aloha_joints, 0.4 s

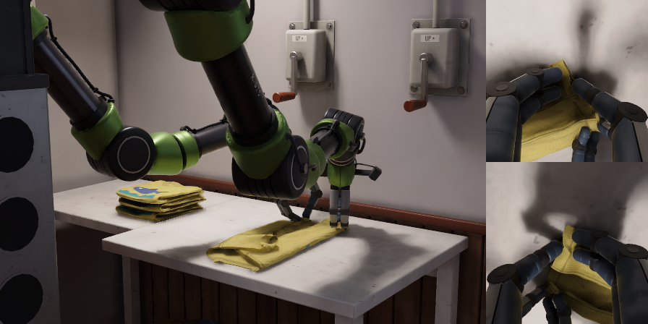R joints -13 33 65 16 -55 160, 731 -38 20, 9 7 -99, -86 -49 -11, 10, tips 0 -13 144, 12 14 145, -12 13 145. L joints -11 31 70 15 -56 160, 722 59 20, 9 -7 -99, 88 -47 11, 10, tips 0 14 144, 12 -14 145, -12 -13 145. Torso joints 551. Base. Camera -561 -830 431, 76 62 -18, 63 -77 -1
[-0.200, 0.539, 1.215, 0.269, -0.985, 2.801, 0.08, 0.000, 0.014, 0.144, 0.012, -0.014, 0.145, -0.012, -0.013, 0.145, -0.229, 0.584, 1.139, 0.271, -0.953, 2.787, 0.08, 0.000, -0.013, 0.144, 0.012, 0.014, 0.145, -0.012, 0.013, 0.145, 0.551, 0.000, 0.000, 0.000]

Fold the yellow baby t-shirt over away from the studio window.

[-0.198, 0.521, 1.235, 0.270, -0.986, 2.799, 0.02, 0.000, 0.010, 0.146, 0.012, -0.009, 0.147, -0.012, -0.009, 0.147, -0.227, 0.569, 1.157, 0.273, -0.955, 2.785, 0.00, 0.000, 0.017, 0.126, 0.012, -0.012, 0.134, -0.012, -0.012, 0.133, 0.551, 0.000, 0.000, 0.000]
